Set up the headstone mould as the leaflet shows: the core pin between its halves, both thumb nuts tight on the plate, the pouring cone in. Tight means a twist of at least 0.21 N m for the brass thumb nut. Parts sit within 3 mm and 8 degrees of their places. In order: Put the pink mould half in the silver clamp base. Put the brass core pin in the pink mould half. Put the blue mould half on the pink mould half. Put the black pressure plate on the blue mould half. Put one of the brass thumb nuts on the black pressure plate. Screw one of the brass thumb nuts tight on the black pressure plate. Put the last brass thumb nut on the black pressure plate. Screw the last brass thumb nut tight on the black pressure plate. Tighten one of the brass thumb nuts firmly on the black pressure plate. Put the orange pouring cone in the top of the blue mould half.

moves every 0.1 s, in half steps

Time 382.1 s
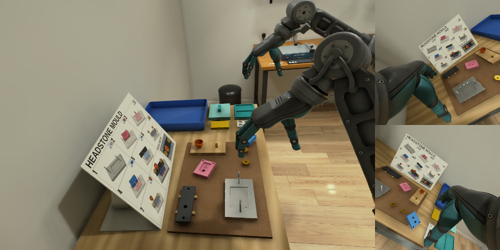C532 R558583450501600500401501514096t515488623i521606624m504606625r487607622e659578437 L533586353500600500599500486096t515512623i521394624m504394625r487393622e577595282

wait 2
Ri501500500r500489501
Ri502500500m501500500r500458494
Ri502500500m502500500r502437467
Rr503450448
Rr502479458
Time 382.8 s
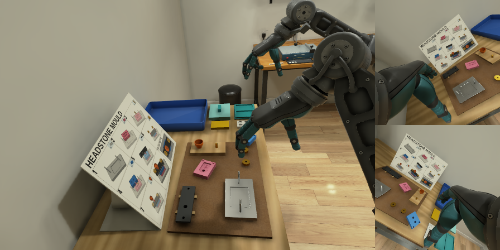C532 R558583450501600500401501514096t515488623i523605624m506606625r489542590e659578437 L533586353500600500599500486096t515512623i521394624m504394625r487393622e577595282

Rr501497480
Rr500499493
Rt500501500i500499500m500499500r500500495
R492508494t500512501i500485501m500488500 L490494499503496503500e488496495
R477520483500502500500 L477486499506492508500e470490485
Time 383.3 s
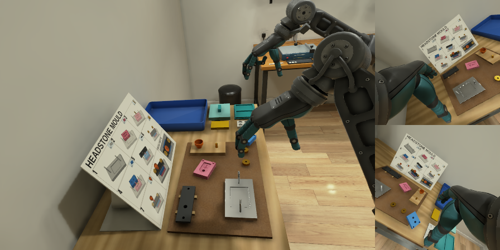C532 R557584450501600500401501514095t515491624i523600625m506603625r490540567e659578437 L532586353499600501599501487096t515512623i521394624m504394625r487393622e576595282

R459536471500506500500t500513501i501489500m500488500 L463478495510486513500e454484477
R444548461500508500500t500505500m500495500 L454472493513482519500e451480474
R435556453500510500500t500504500m500495500 L447464492516480521500e463484482
R431560452500514500500t500508500i500496500r500500499 L442456491518478523500e476488491
R431562452500516503500t500502500i500499500m501499500r500501500e445526493 L439450488521476525500
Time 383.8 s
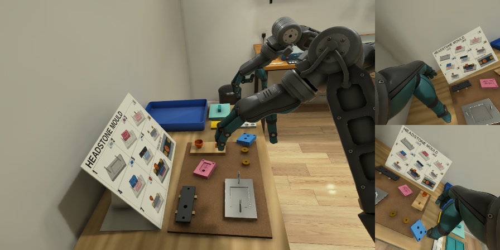C532 R543597440502600500403502522069t515505624i524589625m506590625r490540566e650580440 L519577351481598512598518505096t515512623i521394624m504394625r487393622e566591277

R430562449500516503500m501500500 L436444483521476528500
R429562448499516502500t500497500i500502500 L437442478522476529500
R429562451500516500500 L437436478521478531500
R431562452502516501500r500499500 L441432477521478531500
R430564449500516503500 L447432473521480531500
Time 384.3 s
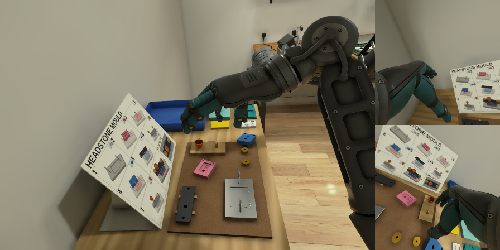C532 R526612427501600500406501535069t515505624i524589625m507590625r490541566e632589433 L503562347455587522588538528096t515512623i521394624m504394625r487393622e562588276

R430564449499514502500 L452432473521482531500e479486488
R430562449500514500500 L459434474520484530500e478486486
R432560453502512501500 L464438475516484527500e481486489
R437558454500510503500 L468444476515486526500
R446548462499508502500 L476450479513490522500
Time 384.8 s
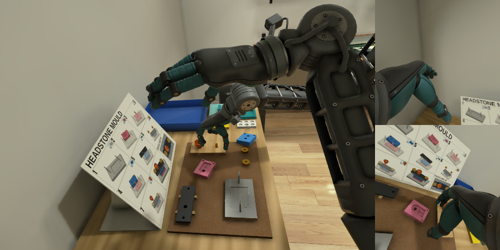C532 R506630413500600500412500547070t515504624i524589625m507590625r490540566e615596420 L490542339429565526568553550096t515512623i521394624m504394625r487393622e557584273

R458538470 L481458482510492519500
R468526479500502500500 L489472488507494514500
R479520485
R488512490 L498498499
R495506496
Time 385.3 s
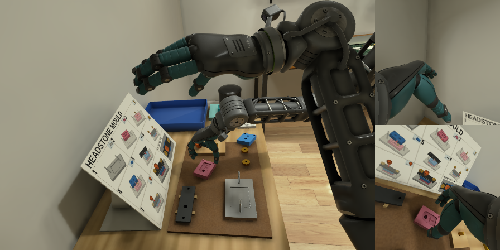C532 R498637407501600500413501549070t515504624i524589625m507590625r490540566e608597414 L487535337422557526560557556096t515512623i521394624m504394625r487393622e555584272

hold
hold
hold
R499520502
R497538503
R499546502500498500500
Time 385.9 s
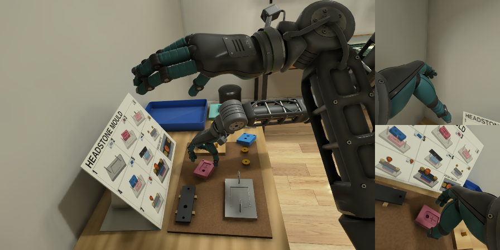C532 R497641407501600500413501549070t515504624i524589625m507590625r490540566e608597413 L487535337422557526560557556096t515512623i521394624m504394625r487393622e555583272

R499540502
R499532502
R500524500
hold
R500504500
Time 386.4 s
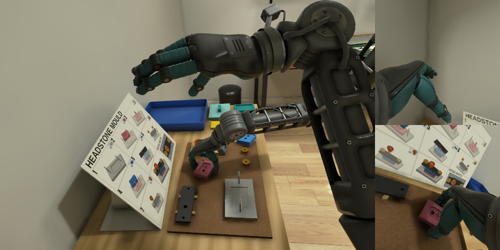C532 R497649407500600500413501549070t515504624i524589625m507590625r490540566e608598412 L487535337422557526560557556096t515512623i521394624m504394625r487393622e555583272

hold
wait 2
R500498500t500505500i500494500m500495500
R498496499
Ri500494500m500495500
Rt500504500i500495500m500495500
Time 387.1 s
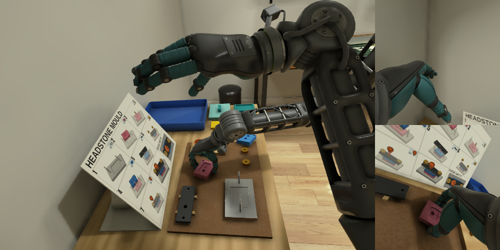C532 R497649407500600500413500549059t515509624i524583625m507584625r490540566e608598412 L487535337422557526560557556096t515512623i521394624m504394625r487393622e555583272

Rt500504500i500495500m500495500
Rt500504500i500499500m500495500
Rt500504500i500501500m500495500
Rt500503500i499498500m500498500
Rt501511499i499493500m499495499r500501498
Rt501520497i499489499m499491497r500500497
R501498498t501522497i499489499m499489497r500500497
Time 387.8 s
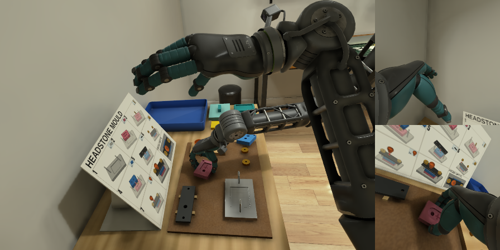C532 R497649407500600500413500549051t515513624i523579625m506579625r490540564e608598412 L487535337422557526560557556096t515512623i521394624m504394625r487393622e555583272

R500484500t501523496i499488498m500488497r500500497
R500470500500498500500r500500497
R500456500500488500500r500500497
R500450500500474500500r500501497
R500442500500452500500
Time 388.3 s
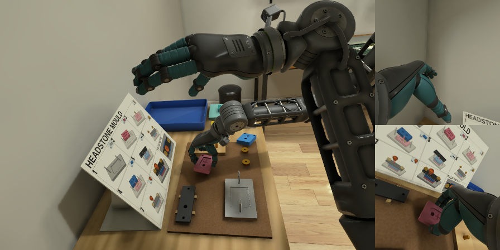C532 R497640407500600500408500540050t515513624i523579625m506579625r490541560e609596415 L487535337422557526560557556096t515512623i521394624m504394625r487393622e555583272

R503438497500430500500r500501497
R510442488500416500500
R517452477500410500500
R521466468500408500500r500501499
R525478464498408499500
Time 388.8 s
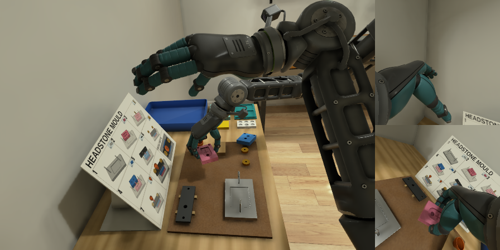C532 R500627402500600501405500468050t515513624i523579625m506579625r490542557e609586435 L487535337422557527560557556096t515512623i521394624m504394625r487393622e555584272

R528490461498408499500
R528498461498408499500
R527500462498406499500
R525500464498406499500 L500500500
R527500462498408499500
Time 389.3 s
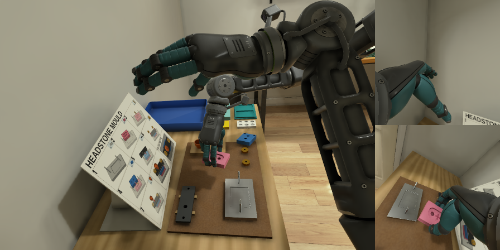C532 R507626393500600501462500407050t515513624i523579625m506579625r490543556e599579440 L487535337422557526560557556096t515512623i521394624m504394625r487393622e555583272

R528502461498408499500
R526502459501408498500
R525500461501408498500
R528500461501408498500
R529502459500408497500
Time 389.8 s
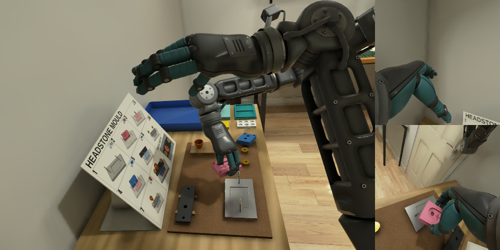C532 R515626382499600500544501410050t515513624i523579625m506579625r490543556e584576432 L487535337422557526560557556096t515512623i521394624m504394625r487393622e555584272

R530508455501408498500
R530516455501408498500e441468471
R527530462501414498500e439454480
R518542476501424498500e449466473
R511548483500444500500e470490467
